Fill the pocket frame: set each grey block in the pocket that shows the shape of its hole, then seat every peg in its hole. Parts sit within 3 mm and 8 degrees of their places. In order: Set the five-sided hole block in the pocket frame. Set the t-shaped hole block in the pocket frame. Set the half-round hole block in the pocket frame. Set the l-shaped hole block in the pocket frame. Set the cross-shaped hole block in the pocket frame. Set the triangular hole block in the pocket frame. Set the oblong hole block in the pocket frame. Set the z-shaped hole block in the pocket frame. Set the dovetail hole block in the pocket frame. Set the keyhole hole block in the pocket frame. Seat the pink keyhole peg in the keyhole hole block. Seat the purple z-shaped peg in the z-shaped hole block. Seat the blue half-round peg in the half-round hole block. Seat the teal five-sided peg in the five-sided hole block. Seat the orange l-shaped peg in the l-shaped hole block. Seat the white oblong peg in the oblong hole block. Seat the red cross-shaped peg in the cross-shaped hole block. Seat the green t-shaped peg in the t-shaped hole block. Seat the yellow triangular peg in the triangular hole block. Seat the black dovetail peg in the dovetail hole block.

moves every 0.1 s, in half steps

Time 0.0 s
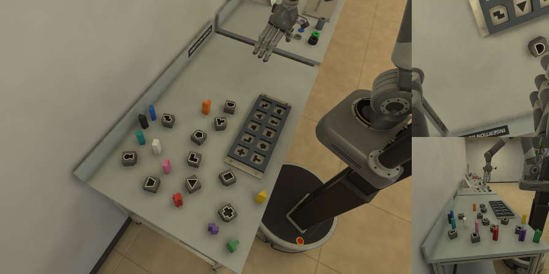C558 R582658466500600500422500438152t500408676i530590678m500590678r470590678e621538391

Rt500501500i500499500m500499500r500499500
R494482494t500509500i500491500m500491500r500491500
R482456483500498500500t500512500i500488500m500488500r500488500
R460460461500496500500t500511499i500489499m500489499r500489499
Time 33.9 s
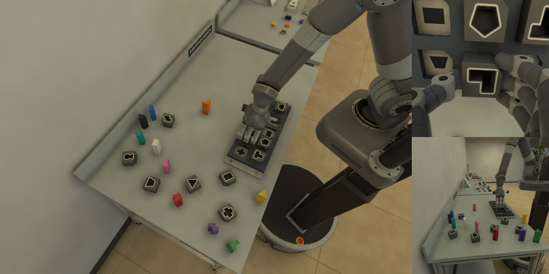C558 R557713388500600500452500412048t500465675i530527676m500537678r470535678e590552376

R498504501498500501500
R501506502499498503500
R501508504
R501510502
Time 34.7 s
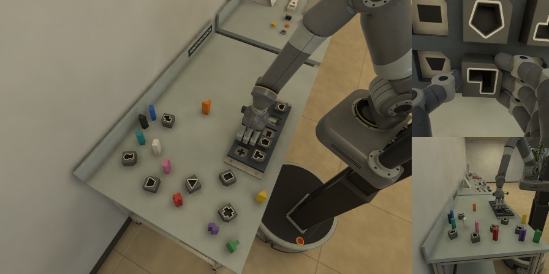C558 R557717389499600499453499412048t500465675i530527676m500537678r470535678e588554379

R501512502
R502510499
R502508499
hold
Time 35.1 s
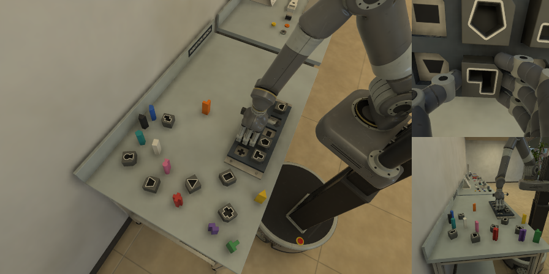C558 R557719389499600499453499412048t500465675i530527676m500537678r470535678e586556380

R500500500
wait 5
R501498502t500514497m500487498r500490498
Rt500506499i500499500m500494499r500495499
R500498500t500499500i500501500m500501500r500501500
R500496500t500498500i500502500m500502500r500502500
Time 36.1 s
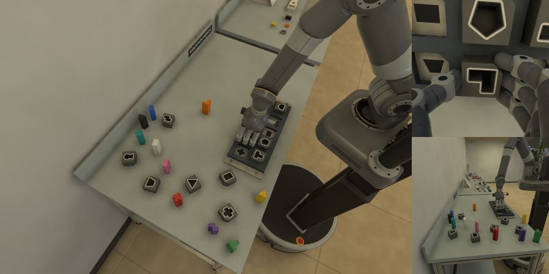C558 R557719389499600499453499412050t500464676i530527677m500537678r470536678e586556380

Rt500497500i500504500m500503500r500503500
R502496499t500497500i500504500m500504500r500504500
R502494499t500492500i500512501m500507500r500507500
R500490500t500493500i500512501m500504500r500505500
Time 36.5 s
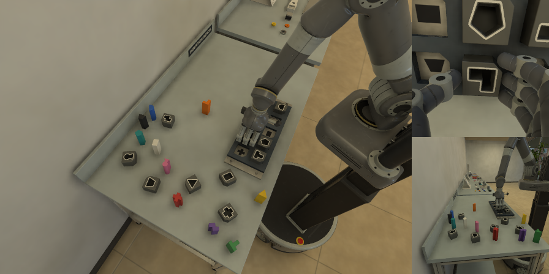C558 R557718389499600499453499412058t500460676i530532677m500542678r470540678e587555379

R501482502m500502500r500503500
R499474498498502501500
R494462483498512501500
R489456466500524500500i500502501
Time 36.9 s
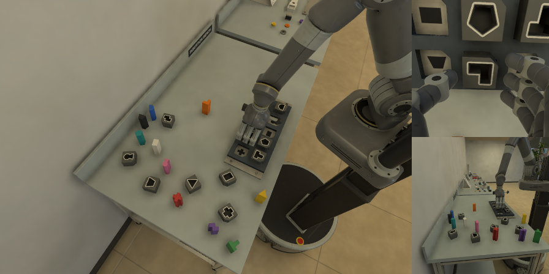C558 R557713388499600499451498413065t500455676i530542678m500544678r470543678e592551377

R479470437501542497500
R471490417501558497500
R467502408500564500500
R468502403500566500500m500499500
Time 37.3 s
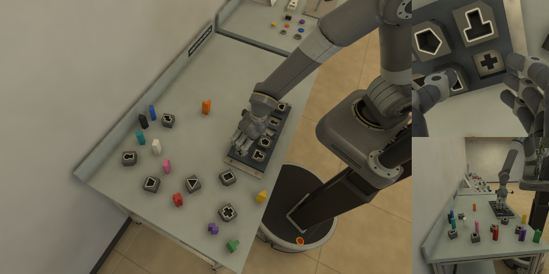C558 R551708371499600499420499440065t500455676i530543678m500544678r470543678e593550361

R468500403500570500500
R466500397500574500500e506524397
R464502390500576500500
R462504384500580500500
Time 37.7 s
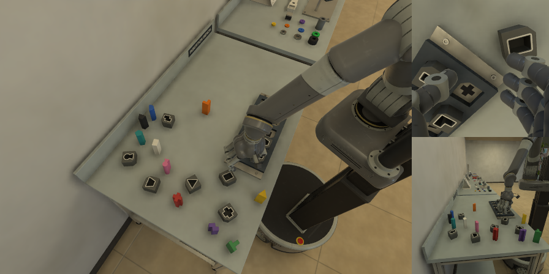C558 R543708348500600500400500493065t500455676i530543678m500543678r470543678e595555338

R461508382500584500500
R458510379500584500500
R458510379498584501500
R463508386499580503500
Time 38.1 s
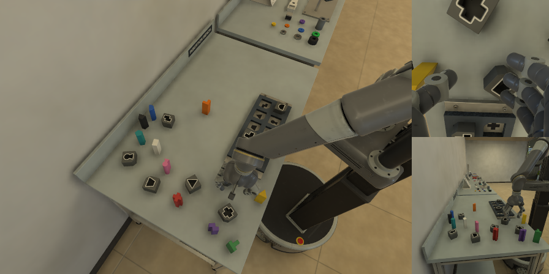C558 R534710321501600500417500555065t500455676i530543678m500543678r470543678e599567315

R468508401499570503500e512546446
R476506428498552501500e498526480
R485504454498534501500e491510497
R491500480499516503500e494502502
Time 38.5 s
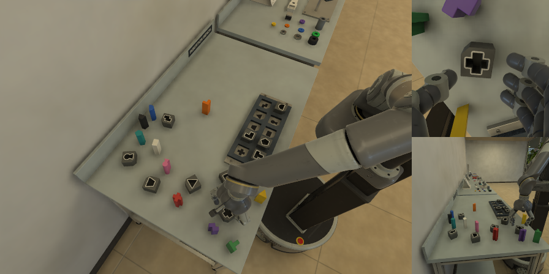C558 R528712304501600500446500584065t500455676i530543678m500543678r470543678e599574307

Re497498503
R500500500498500501500
hold
hold
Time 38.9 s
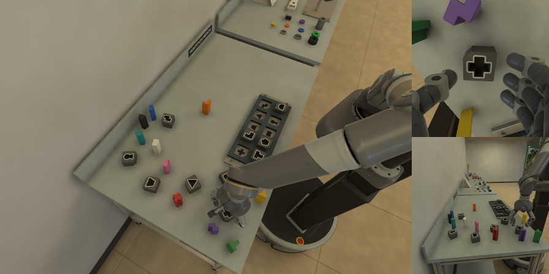C558 R528712303500600500448500586065t500455676i530543678m500543678r470543678e599574308

R501508497e493502504
R499522496e483506512
R497532499e473510515
R497536499e471512516
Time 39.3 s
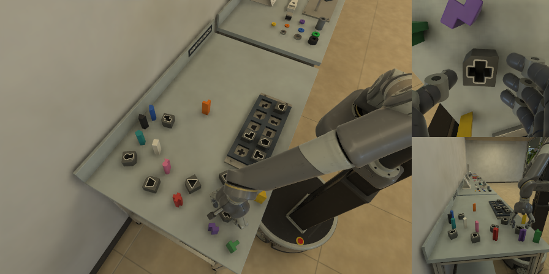C558 R528716303500600500448500585065t500455676i530543678m500543678r470543678e595575309

R499530498e478512509
R502522499
R502512499
hold
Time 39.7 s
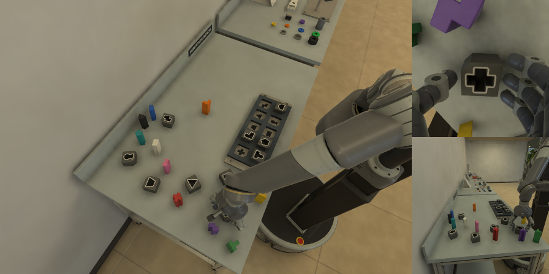C558 R528721302500600500448500585065t500455676i530543678m500543678r470543678e592578310

R501500502
hold
Rt500502501i500497500m500497500r500497500
Rt500511501i500489500m500489500r500489500
